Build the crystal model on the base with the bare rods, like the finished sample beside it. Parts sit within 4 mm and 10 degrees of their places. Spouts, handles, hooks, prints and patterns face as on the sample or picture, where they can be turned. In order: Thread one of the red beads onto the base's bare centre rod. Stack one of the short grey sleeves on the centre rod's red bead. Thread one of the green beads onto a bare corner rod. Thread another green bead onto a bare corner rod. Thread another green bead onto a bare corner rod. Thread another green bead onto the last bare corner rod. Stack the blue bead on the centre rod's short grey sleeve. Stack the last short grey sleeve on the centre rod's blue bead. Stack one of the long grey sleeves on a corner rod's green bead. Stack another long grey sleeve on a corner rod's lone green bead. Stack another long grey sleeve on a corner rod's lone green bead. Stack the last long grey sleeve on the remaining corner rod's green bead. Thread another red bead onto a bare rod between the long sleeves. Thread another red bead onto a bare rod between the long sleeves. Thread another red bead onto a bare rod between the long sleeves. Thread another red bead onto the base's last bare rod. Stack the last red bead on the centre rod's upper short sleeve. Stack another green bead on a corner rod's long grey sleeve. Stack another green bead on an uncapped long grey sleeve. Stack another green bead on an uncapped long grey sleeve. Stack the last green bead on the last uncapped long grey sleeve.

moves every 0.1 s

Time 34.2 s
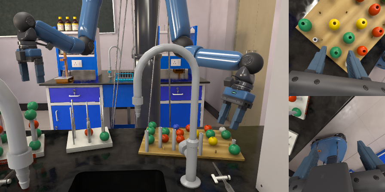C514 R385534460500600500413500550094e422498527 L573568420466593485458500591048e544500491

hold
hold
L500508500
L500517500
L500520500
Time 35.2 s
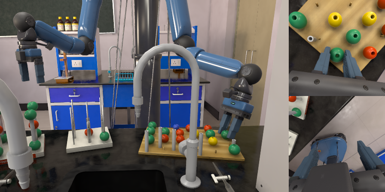C514 R385534460500600500413500550094e422498527 L573578420466593484458500591032e545500490

hold
hold
L500500500500500500495
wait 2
L500493500
L499486501
L494478502
L486472502
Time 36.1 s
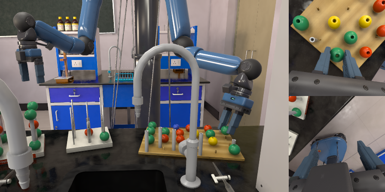C514 R385534460500600500413500550094e422498527 L572572420466593484458501591031e543500492

L473471504501500500500
L461473506
L454477507
L452480507
L451483508
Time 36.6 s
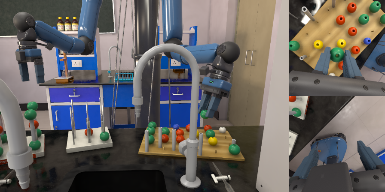C514 R385534460500600500413500550094e422498527 L551558423467593485458500591031e534502503

L450485508
L450486507
L450487507
L449488508
L449489508
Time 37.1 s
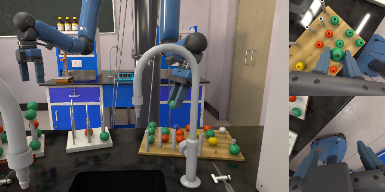C514 R385534460500600500413500550094e422498527 L524550428467593485458500591031e531501516

L449490507
L449490507
L449490508
L448491508
L448492507
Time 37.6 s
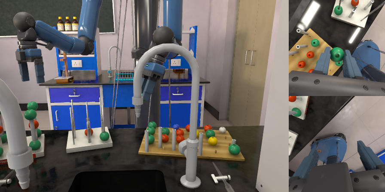C514 R385534460500600500413500550094e422498527 L496545432467593485458500591031e536501518

L448492507
L448492507
L448493507
L451494506
L456495506
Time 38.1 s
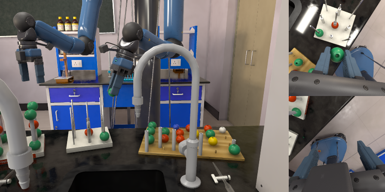C514 R385534460500600500413500550094e422498527 L468541436467593485458500591031e535502508

L468496505
L481497503
L491498501
hold
hold
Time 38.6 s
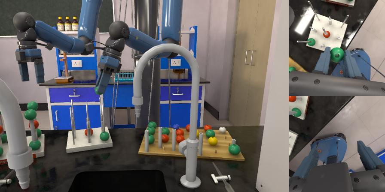C514 R385534460500600500413500550094e422498527 L458540437466593485458500591031e531502504

L500504500
L500508500
L500509500
L500510500
L501514500
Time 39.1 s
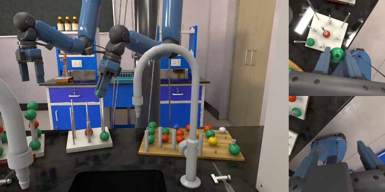C514 R385534460500600500413500550094e422498527 L458543437466593485458500591031e532502504

L501520501
L500528500
L500536500
L500539500
L500538500
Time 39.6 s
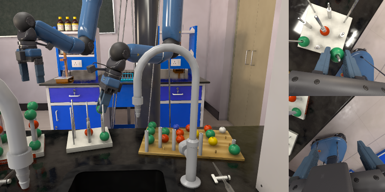C514 R385534460500600500413500550094e422498527 L458561437466593485458500591031e532502505

L500535500
L501530500
L501521500
L500511500499500500510
L500505500
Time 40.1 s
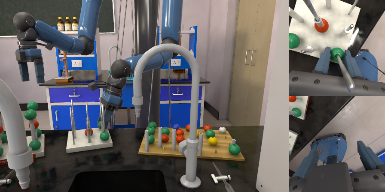C514 R385534460500600500413500550094e422498527 L458574437466593485458500591031e531502504

hold
hold
hold
hold
hold
hold
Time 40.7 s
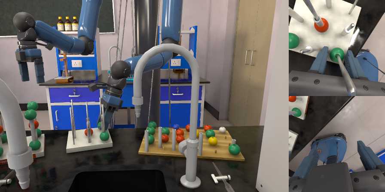C514 R385534460500600500413500550094e422498527 L458575437466593484458500591041e531502504

L500493500
L500484500
L503473501
L506464501501499500500
L513466502
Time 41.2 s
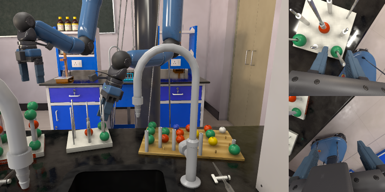C514 R385534460500600500413500550094e422498527 L459564438466593484458500591041e533502506

L520475503500499499506
L531489504501498498500
L541500504501497498500
L546509506501496499500
L548515506501496499500
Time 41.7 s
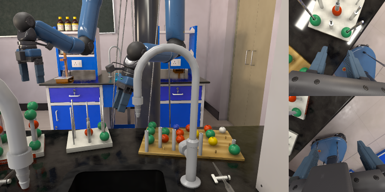C514 R385534460500600500413500550094e422498527 L477559440469594484454500589047e540501516

L550517506501496498500
L549516506500496498500
L546514505500497497500
L542512505501497497500
L531508504
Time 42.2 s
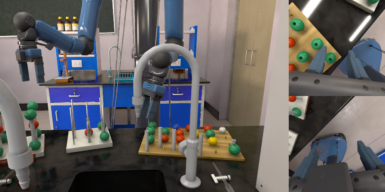C514 R385534460500600500413500550094e422498527 L503567443473595484448500585047e539498529

L519504502500499499500
L509502501500499499500
hold
hold
hold
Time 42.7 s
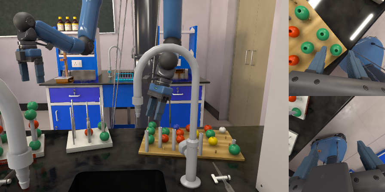C514 R385534460500600500413500550094e422498527 L508569444474595484447500585047e537498531

L501507499
L501516499
L500519499
L500518500500500500481
L500512501
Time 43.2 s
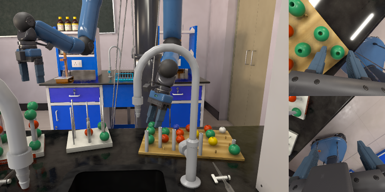C514 R385534460500600500413500550094e422498527 L509577443474595484447500585047e537499529

L500506500
L500502500
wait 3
L500500500500500500497
hold
hold
L500494500
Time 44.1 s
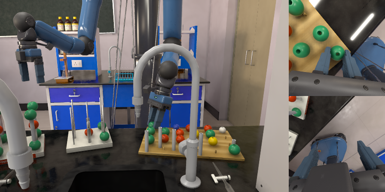C514 R385534460500600500413500550094e422498527 L509578443474595484447500585030e537499529

L499485500
L495473499
L490464498
L480460497500501500500
L471461495500502500500
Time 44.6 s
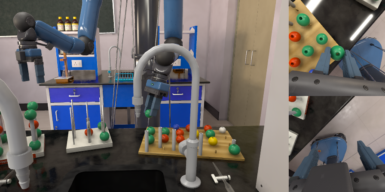C514 R385534460500600500413500550094e422498527 L504562443474595483447500585030e539498529

L464465493500502500500
L460469493500502500500
L457472493501502501500
L455475492501503501500
L454478492
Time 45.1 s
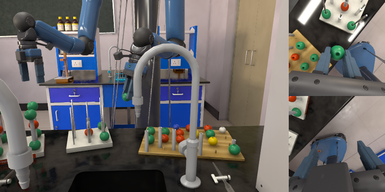C514 R385534460500600500413500550094e422498527 L482546439473595485451500587030e539501515

L453481492500502500500
L452484491500503500500
L451487491500503501500
L450491492500503501500
L450496492500503501500
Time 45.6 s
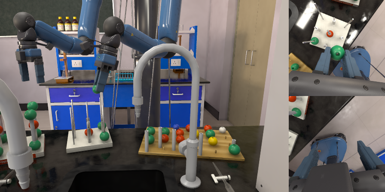C514 R385534460500600500413500550094e422498527 L455538434473595486455500589030e525501498

L453500492500502500500
L459504493500502500500
L471506495
L483505497500501501500
L493503498
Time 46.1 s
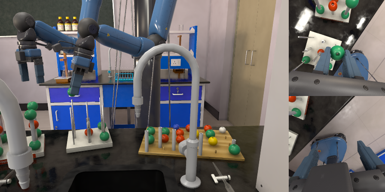C514 R385534460500600500413500550094e422498527 L435540431472595487458500591030e512498488

hold
hold
hold
L500504501
L500508501
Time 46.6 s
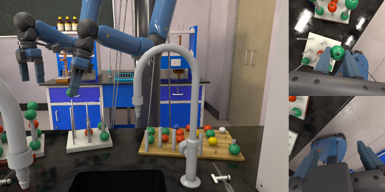C514 R385534460500600500413500550094e422498527 L435541431472595487458500591030e512498488

L501509501
L501509500
L500514500
L500520500
L500528500
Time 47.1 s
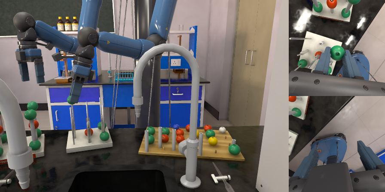C514 R385534460500600500413500550094e422498527 L435548431472595487458500591030e513498489

L500536500
L500539500
L501538500
L501535501
L500530501
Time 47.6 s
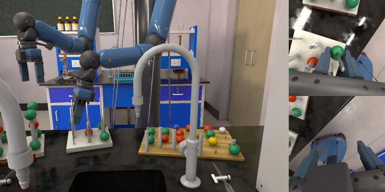C514 R385534460500600500413500550094e422498527 L435569431472595487458500591031e512498488

L500521500
L500511500500500500511
L500504500
hold
hold
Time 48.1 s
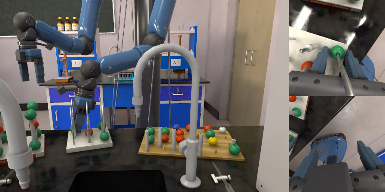C514 R385534460500600500413500550094e422498527 L435575431472595487458500591041e511497487

hold
hold
L501493500
L501484500
L500470500
L500457500
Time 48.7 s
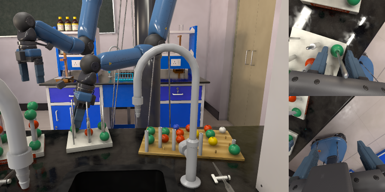C514 R385534460500600500413500550094e422498527 L435571431472595487458500591042e512498488

L501450501
L504449501
L513454499
L523463499500500500506
L536476499
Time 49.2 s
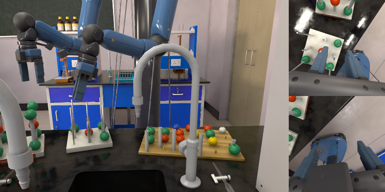C514 R385534460500600500413500550094e422498527 L440543431472595487458500591042e516499491

L546487499
L552498499
L554507498
L553513498
L552516498
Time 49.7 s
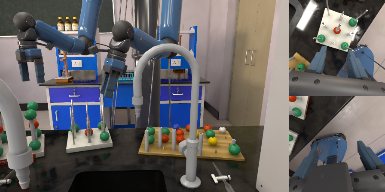C514 R385534460500600500413500550094e422498527 L465542430471595487458500591048e530502502

L551519499
L550521499
L549523498
L549524498
L548525499
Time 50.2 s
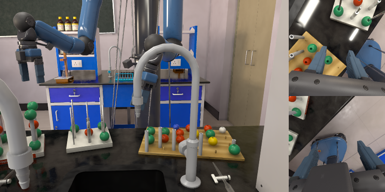C514 R385534460500600500413500550094e422498527 L496554429471595487458499591048e535501513

L547526499
L545525498
L541524498
L529518499
L518511499
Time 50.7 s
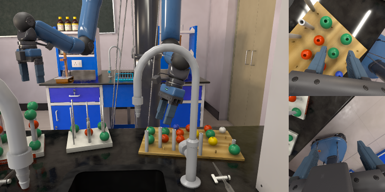C514 R385534460500600500413500550094e422498527 L518567428471595487458499591048e532501515

L509505499
hold
L500500500500500499500
hold
L500501500
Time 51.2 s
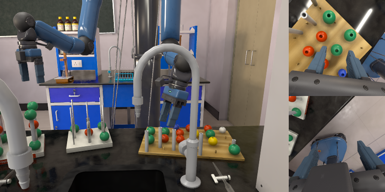C514 R385534460500600500413500550094e422498527 L520569428472595487458500591048e532501515

L500508501
L500515501
L500518500
L500518500500500500481
L500513500
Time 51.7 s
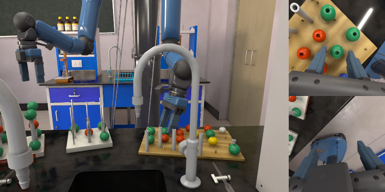C514 R385534460500600500413500550094e422498527 L520575428472595487458500591048e532501513

L500506500
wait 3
L500501500500500500494
hold
hold
L500494500
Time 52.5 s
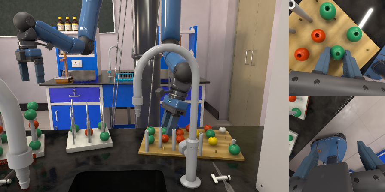C514 R385534460500600500413500550094e422498527 L520578428472595487458500591032e532501513

L499485500
L494472499500501500500
L487461497
L477458493500502500500
L467461491500503500500
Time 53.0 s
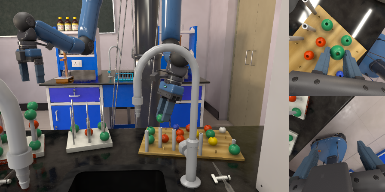C514 R385534460500600500413500550094e422498527 L514562427472595487460501592032e533501514

L461465489500504501500
L458469488501505501500
L455473486501505500500
L453476486500504500500
L452479487500504501500
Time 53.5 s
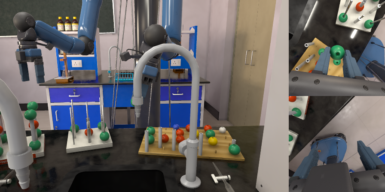C514 R385534460500600500413500550094e422498527 L491545420472595490467500594032e531502501

L452482487500505501500
L450485486500505501500
L449488486500505501500
L449492486500505500500
L450495485500505500500
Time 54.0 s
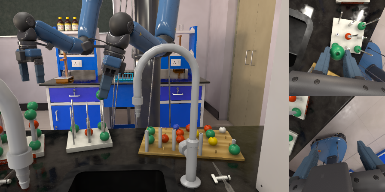C514 R385534460500600500413500550094e422498527 L463538412471595493476500597032e520498484

L452500486500505501500
L457504488499504501500
L469506492499503501500
L482505495
L493503497500501500500
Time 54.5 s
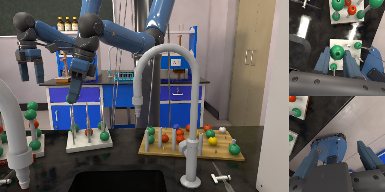C514 R385534460500600500413500550094e422498527 L443540407470595495483500599032e509493473

hold
hold
hold
L500504500
L500508500
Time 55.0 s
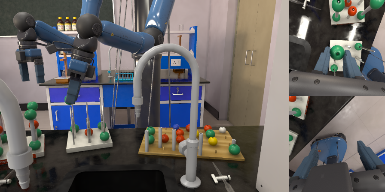C514 R385534460500600500413500550094e422498527 L443541406470595495483500599032e508492473

L500509500
L500510500
L501514500
L501519500
L500528500
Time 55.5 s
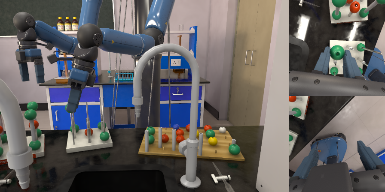C514 R385534460500600500413500550094e422498527 L442548406470595495484500599032e508492473

L500536500
L500539500
L500538500
L500535500
L501530501
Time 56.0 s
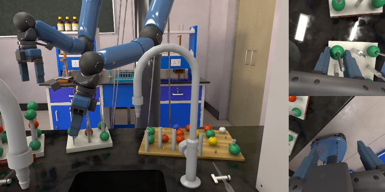C514 R385534460500600500413500550094e422498527 L442569406470595495484500599032e506490470

L500520500
L500512500500500500510
L500505500
hold
hold
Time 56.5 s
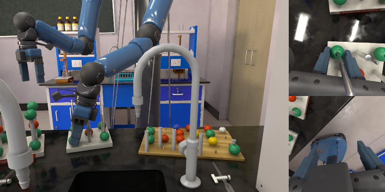C514 R385534460500600500413500550094e422498527 L442575406470595495484500599040e505489468

hold
hold
hold
hold
L501492501
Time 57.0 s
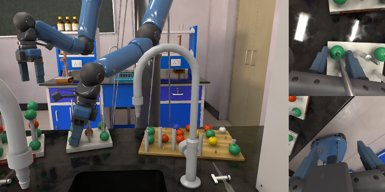C514 R385534460500600500413500550094e422498527 L442575406470595495484500599042e505489468

L501483500
L501470500
L503458502
L509451504500502499500
L516451507500504498500
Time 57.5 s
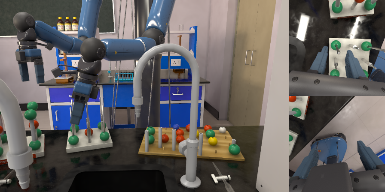C514 R385534460500600500413500550094e422498527 L445554407471595495485501599042e509493474

L525458511500505498500
L534468514501507497497
L543481517501509495500
L549492520501511494500
L553502521501511494500
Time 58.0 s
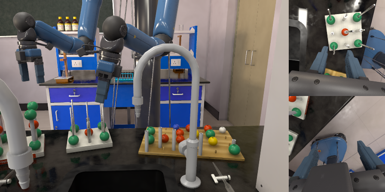C514 R385534460500600500413500550094e422498527 L467542416477597500501501600040e519498483

L553509521500511495500
L551514521500511495500
L550517521500511494500
L550519520499511494500
L549521520499511494500
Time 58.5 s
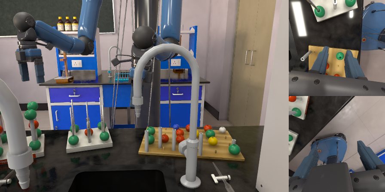C514 R385534460500600500413500550094e422498527 L495551427487599502522501598039e530502499

L548522519499510495500
L547523519499510495500
L547524519499510495500
L547524518498509495500
L543523517498509495500
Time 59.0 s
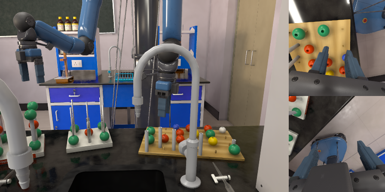C514 R385534460500600500413500550094e422498527 L521564438496600501539500592039e534501515

L538520515498508496500
L528515511499506497500
L517510507499504497500
L508504502
L502501500
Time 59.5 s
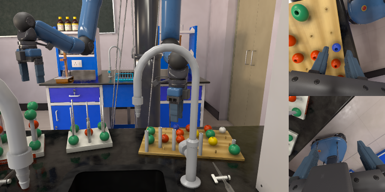C514 R385534460500600500413500550094e422498527 L532570442500600500547500588039e533500521

hold
hold
L500508500
L500516499
L500520499
